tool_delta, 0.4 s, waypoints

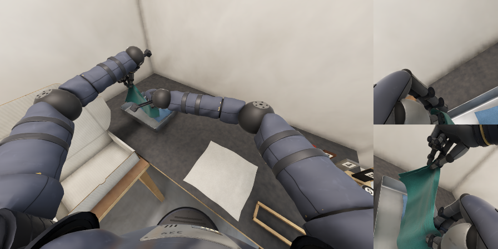R -181 438 498, -16 94 28, -46 -33 83, 0, tips 18 43 123, 24 56 126, 6 52 124, -10 43 56, -22 42 51. L -319 388 613, -13 99 7, 87 14 -47, 0, tips 14 -39 124, 25 -48 125, 6 -50 125, -10 -43 56, -22 -42 51. Base. Head 5 50. Camera 1437, 0 77 64, 100 0 0

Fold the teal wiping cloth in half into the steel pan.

R500496510500495514500t499514494i498490496m500494497r500500500l500500500 L497504493496500505500t503481493i496509496m499509495r500500500l500500500 B500500500 E501500
